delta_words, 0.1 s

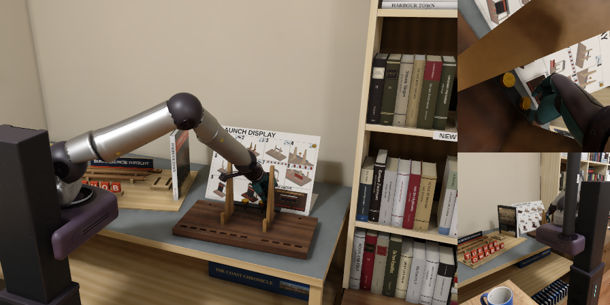R 133 729 1425, 39 92 -6, 16 0 99, 17, tips 15 24 124, 15 69 125, 6 44 74, -10 40 66, -21 39 59. Base. Camera 802, 0 36 93, 100 1 0

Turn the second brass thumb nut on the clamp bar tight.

R left 26 away 11 tipaway 0 close 1i500500500m500500499r500500500l500500500 B500500499
